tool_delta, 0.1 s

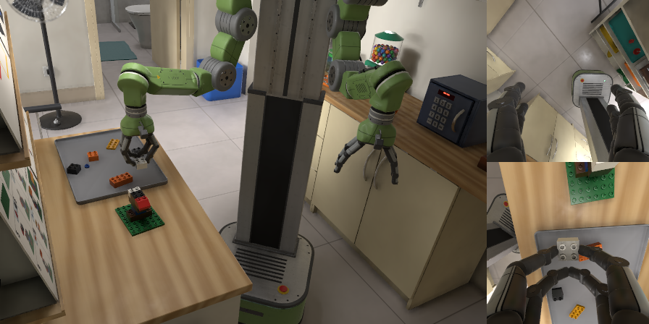R -269 683 1086, -1 100 0, -89 0 -46, 25, tips 18 -19 146, 18 21 146, -18 6 142, -18 -4 142. L 370 576 924, 0 100 0, -97 0 25, 126, tips 18 74 147, 18 -74 147, -18 -74 147, -18 74 147. Base. Camera 781, 4 53 85, 100 -7 0

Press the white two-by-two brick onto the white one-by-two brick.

R564527480501500493486t500527487i500461479m500474484r500525484 L501500500500500500500 B500500500
